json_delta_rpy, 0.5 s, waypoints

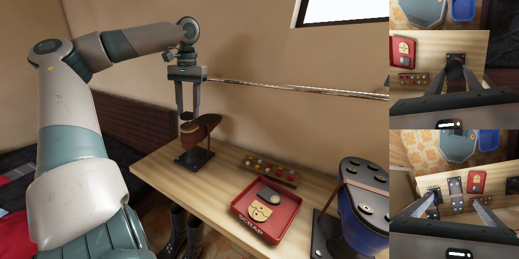R 522 34 1170, 0 0 -100, 0 100 0, 128. L 414 540 1003, 0 -1 -100, -44 90 -1, 54. Base. Head 54 26. Camera 108 77 1210, 53 73 -44, 81 -59 0

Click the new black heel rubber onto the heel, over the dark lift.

{"right": {"position": {"x": -0.6, "y": 0.1, "z": 0.4}}, "left": {"position": {"x": 8.2, "y": 11.3, "z": -24.0}, "rotation": {"roll": 0.4, "pitch": -0.1, "yaw": -8.3}, "grip": 0.35}, "head": {"pan": -0.5, "tilt": -0.5}}
